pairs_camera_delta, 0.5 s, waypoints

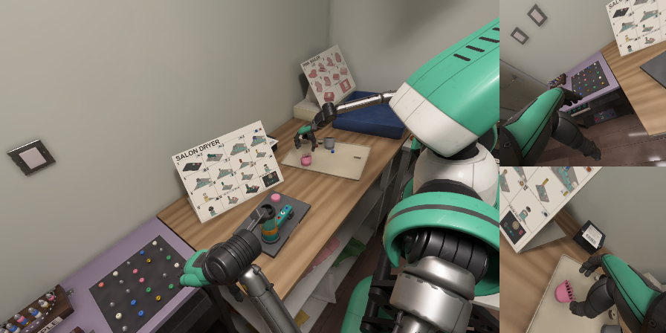R 267 -92 1234, 15 79 59, -78 -28 56, 60, tips 15 10 124, 24 84 125, 6 84 126, -10 40 66, -21 39 59. L -73 254 557, 15 79 59, 84 21 -49, 96, tips 15 12 123, 21 -106 124, 4 -106 125, -13 -107 122, -28 -104 102. Base. Camera 799, -15 -79 -59

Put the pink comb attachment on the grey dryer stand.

R: position x=+11 y=+59 z=+43 rotation rx=+0.1 ry=+0.4 rz=+0.3 grip=+1 thumb thumb_x=+0 thumb_y=+0 thumb_z=+0 index index_x=+0 index_y=+0 index_z=+0 middle middle_x=+0 middle_y=+0 middle_z=+0 ring ring_x=+0 ring_y=+0 ring_z=+0 little little_x=+0 little_y=+0 little_z=+0 | L: position x=+0 y=+0 z=+0 | base forward=+0 left=+0 turn_left=+0.0
